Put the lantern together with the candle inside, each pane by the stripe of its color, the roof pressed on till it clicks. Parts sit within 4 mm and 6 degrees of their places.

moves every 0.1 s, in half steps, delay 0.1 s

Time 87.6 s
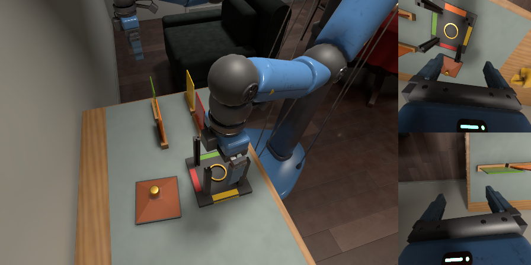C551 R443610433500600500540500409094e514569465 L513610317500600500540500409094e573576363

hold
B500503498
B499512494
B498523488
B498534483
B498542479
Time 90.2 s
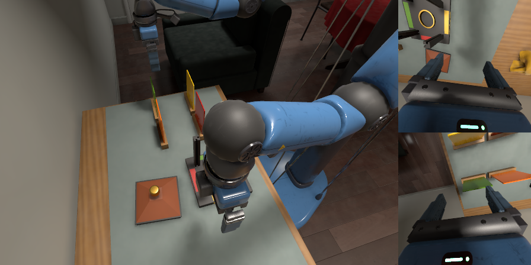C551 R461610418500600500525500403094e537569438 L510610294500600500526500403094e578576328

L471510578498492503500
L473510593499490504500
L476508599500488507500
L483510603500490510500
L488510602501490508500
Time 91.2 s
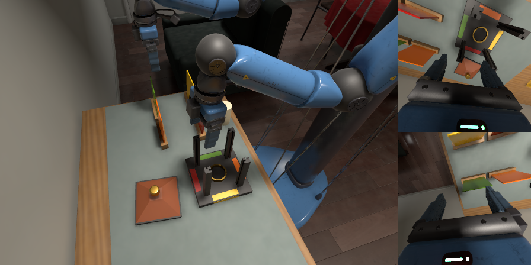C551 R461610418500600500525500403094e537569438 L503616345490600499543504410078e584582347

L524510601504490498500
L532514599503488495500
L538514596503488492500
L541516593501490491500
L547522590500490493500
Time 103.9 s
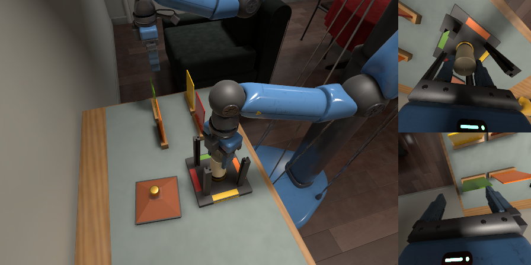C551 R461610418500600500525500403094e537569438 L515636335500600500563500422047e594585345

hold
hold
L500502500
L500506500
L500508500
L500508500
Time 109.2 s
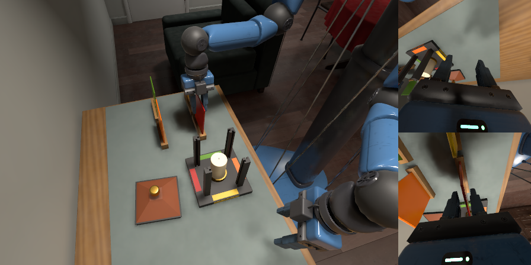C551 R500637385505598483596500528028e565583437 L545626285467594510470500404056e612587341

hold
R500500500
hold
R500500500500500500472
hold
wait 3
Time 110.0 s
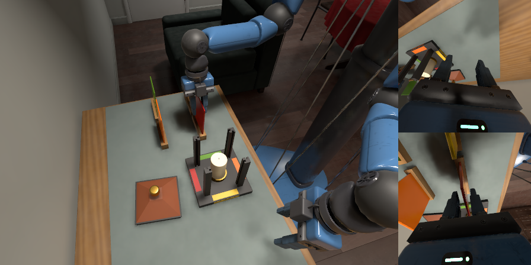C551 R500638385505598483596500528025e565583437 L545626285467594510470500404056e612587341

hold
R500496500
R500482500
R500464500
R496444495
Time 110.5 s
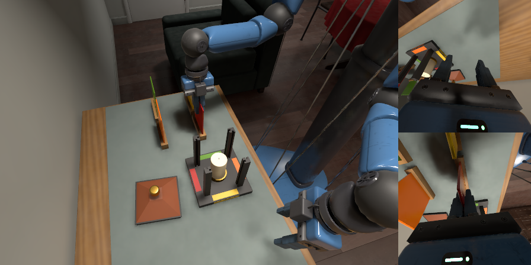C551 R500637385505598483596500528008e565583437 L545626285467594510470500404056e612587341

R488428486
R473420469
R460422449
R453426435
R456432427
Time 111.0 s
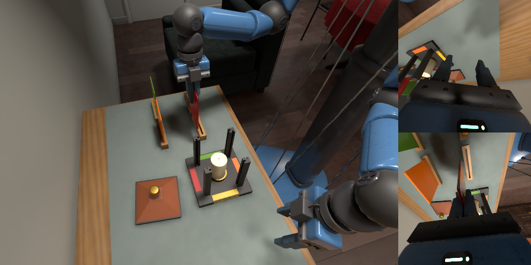C551 R495618378505598483596500528008e557579431 L545626285467594510470500404056e612587341

R465438418
R475442411
R490446407
R505452403
R527462404
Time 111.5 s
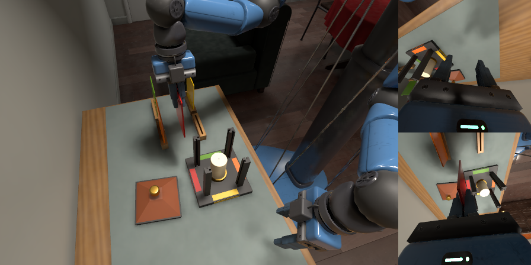C551 R487602355505599484596500528008e543565414 L544626285467594510470500404056e612587341

R545472409
R553486425
R555494443
R544502465
R527506483
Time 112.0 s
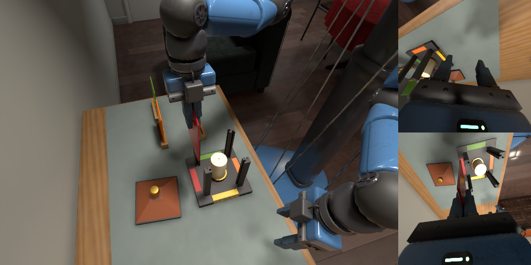C551 R498596333505599484596500528008e546558401 L545627285467594510470500404056e612587341

R512504494
hold
hold
hold
hold
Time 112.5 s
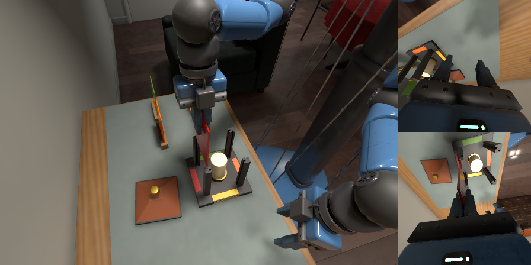C551 R502597330505598483596500528008e548558400 L544626285467594510470500404056e612587341

R500502503
R500506503
R500508503
R499508502
R500508500
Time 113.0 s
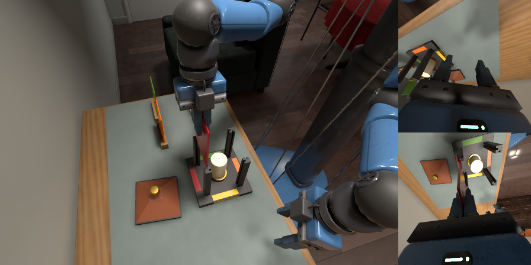C551 R502599331505598483596500528008e548559401 L545626285467594510470500404056e612587341

R502508501
R502508501
R500506500
hold
hold
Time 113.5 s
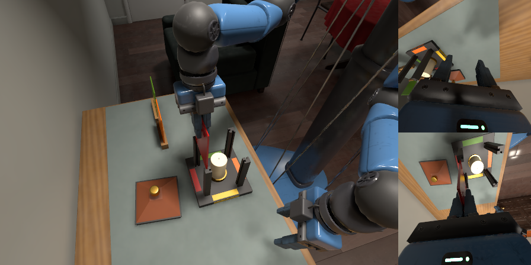C551 R502601331505598483596500528008e548559401 L545626285467594510470500404056e612587341

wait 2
R502516501
R502538501
R502564501
R500584500
R500596500
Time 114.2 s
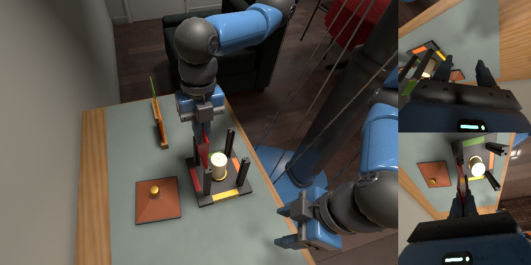C551 R502609331505598483596500528008e549560402 L545626285467594510470500404056e612587341

R500594500
R500578503
R500558503
R502538501
R500524500502500501514
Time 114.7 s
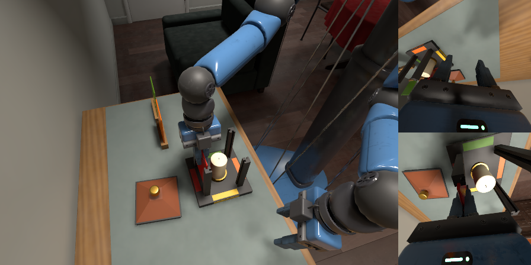C551 R502632331505598483596500528008e549560402 L545626285467594510470500404056e612587341

R500512500
hold
hold
hold
hold
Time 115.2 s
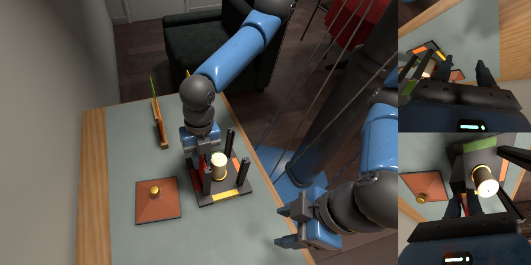C551 R502635331505599484596500528022e548558400 L545626285467594510470500404056e612587341

hold
hold
R500482500
R500462500498500499506
R499438502
R497420508497500500500
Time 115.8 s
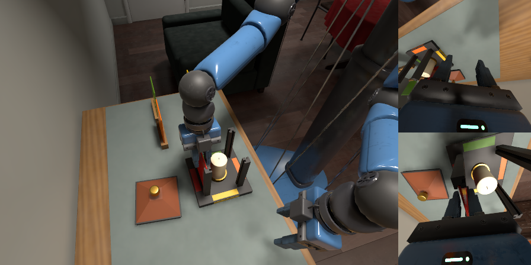C551 R502632330505598483596500528022e549560401 L545626285467594510470500404056e612587341

R481426530494500498500
R461446558491498496500
R445468577488498496500
R439486582488500496500
R435498584488500496500
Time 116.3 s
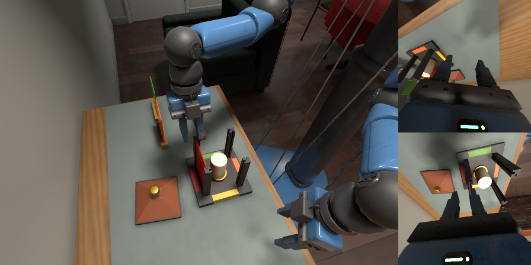C551 R494615341506597477596501528028e547565411 L545626285467594510470500404056e612587341

R435504581488500496500
R436510580488500496500
R436514580488500496500
R438520576488500496500
R444528568490500497500
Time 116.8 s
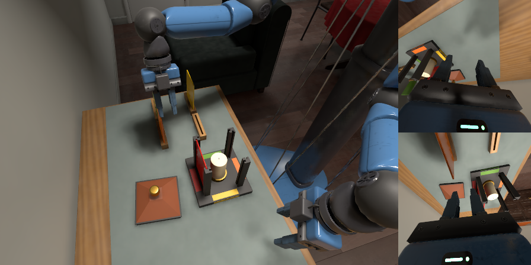C551 R476617363510593465596500528028e539566424 L545626285467594510470500404056e612587341

R461542544493500500500
R480554520496500499500
R495560507
R500556500
R501544498
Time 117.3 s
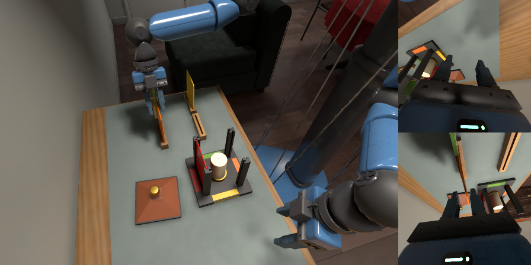C551 R467629374512590459596500529028e532563428 L544626285467594510470500404056e612587341

R500530500
R500514500
hold
hold
hold
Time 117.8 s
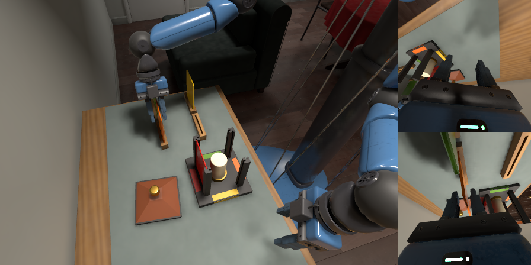C551 R467636374512591459596500528028e531561428 L545626285467594510470500404056e612587341

hold
hold
R500500500500500500472
hold
hold
hold
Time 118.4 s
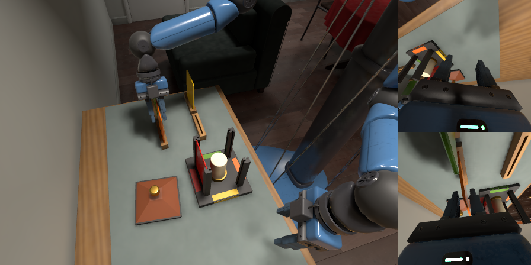C551 R467636374512591459596500528018e531561428 L545626285467594510470500404056e612587341

hold
hold
R500490500
R500476500
R500456500
R503436500
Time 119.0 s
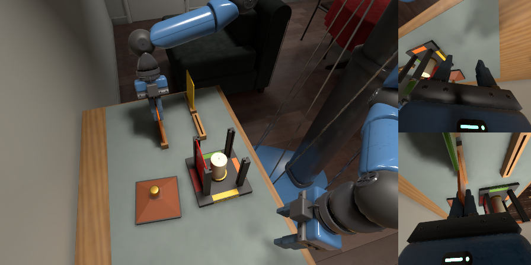C551 R467634374512591460596500528008e532562428 L545626285467594510470500404056e612587341

R507420497
R516408492
R526404484
R539410476
R550420467
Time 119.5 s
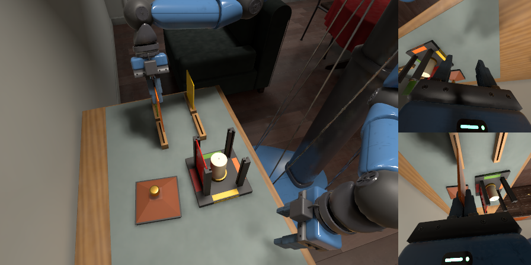C551 R470612372511591460596500528008e536566428 L545626285467594510470500404056e612587341

R562430461
R571442455
R579454451
R583468449
R584476447
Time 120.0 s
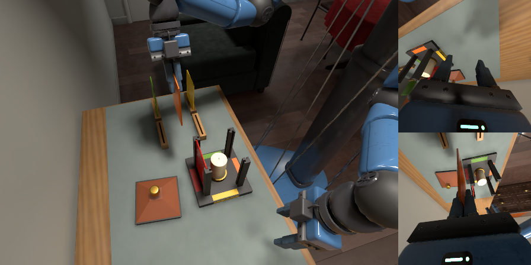C551 R487595361511591460596500528008e544570424 L545626285467594510470500404056e612587341

R587484447
R587492447
R587498447
R584504447
R579508451
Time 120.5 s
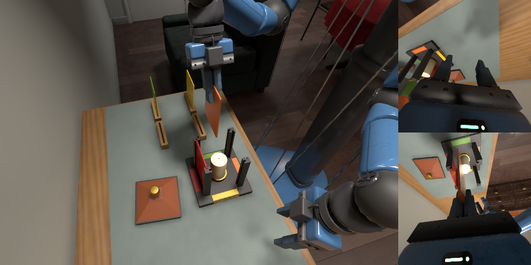C551 R511591347512591460596500528008e556575420 L545626285467594510470500404056e612587341

R568512460
R551514470
R530512482
R515508493
R504504498
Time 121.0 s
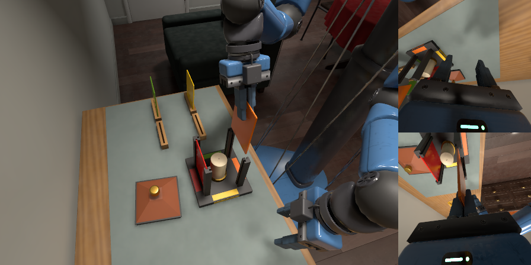C551 R528595337512591460596500528008e564577418 L545626285467594510470500404056e612587341

R500500500
R500498500
hold
hold
hold
R500502500
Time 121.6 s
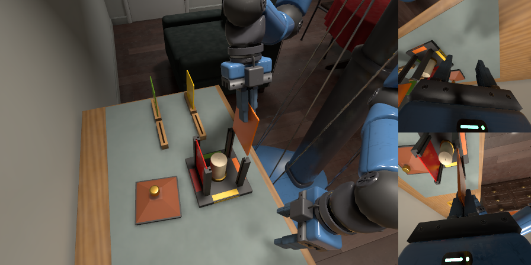C551 R528595337512591459596500528008e564577418 L545626285467594510470500404056e612587341

R500506500
R499508502
R499508502
R500510500
R500510500
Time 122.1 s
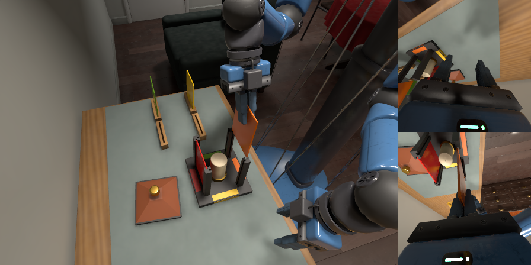C551 R528597337512591459596500528008e565577419 L545626285467594510470500404056e612587341

R502508501
R502506501
hold
R500500500
hold
hold
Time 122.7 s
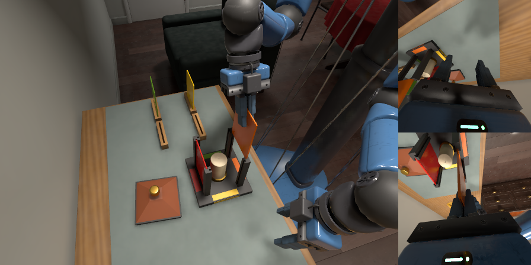C551 R528599337512591459596500528008e565578419 L545626285467594510470500404056e612587341

R500516500
R502538501
R502564501
R500584500
R499594502
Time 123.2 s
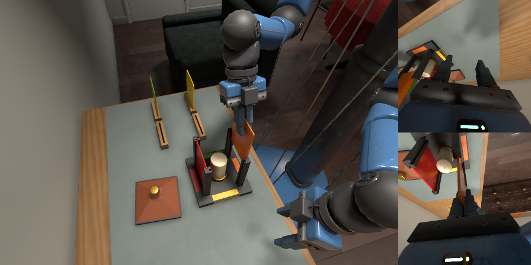C551 R528610337512591460596500528008e567579421 L545626285467594510470500404056e612587341

R499592502
R500578500
R500558500
R500538500
R500524500500502500514
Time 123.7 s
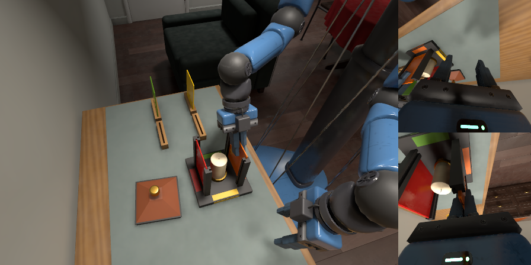C551 R528631337512591459596500528008e569581424 L545626285467594510470500404056e612587341

R500512500
hold
hold
hold
hold
hold
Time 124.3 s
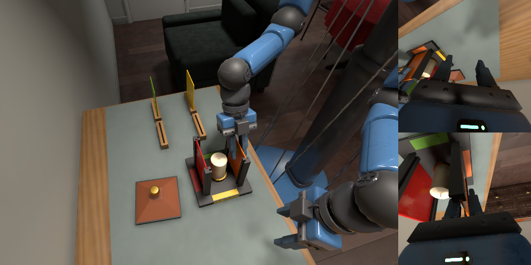C551 R528634337512591459596500528022e569581425 L545626285467594510470500404056e612587341

R502484501
R502464501500500500506
R502444501
R497430505502500501500
R479436522508500503500
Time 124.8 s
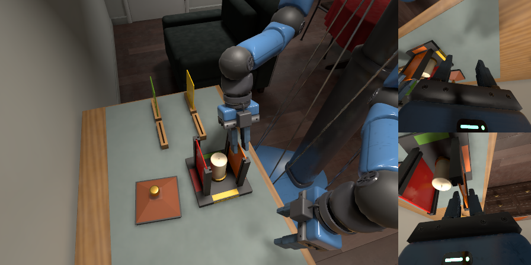C551 R528625337511591459596500528022e569581424 L545626285467594510470500404056e612587341

R460454543515500503500
R441472561521498505500
R429484575523498506500
R424494579523500506500
R424500579524500505500
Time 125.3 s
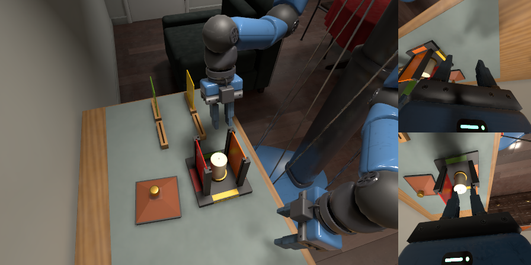C551 R514615352507596474596501528028e563579423 L545626285467594510470500404056e612587341

R424500579525500506500
R426502580524500507500
R424504579523500509500
R424506579524500507500
R424506579523500506500
